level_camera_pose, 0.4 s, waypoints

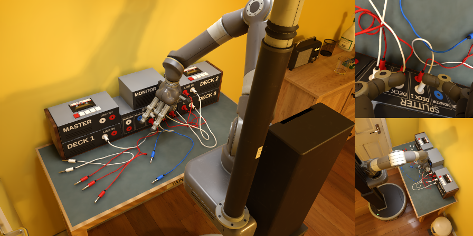R -15 879 1114, -12 99 9, -62 -1 -79, 28, tips 0 -27 158, 30 120 161, 0 25 160, -30 124 157. Camera 996, 3 63 78, 100 -4 0
R496720529488599509438499421028t500500500i500500500m500500500r500500500

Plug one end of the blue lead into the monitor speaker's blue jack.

R492721517490599498490497401029i500503497
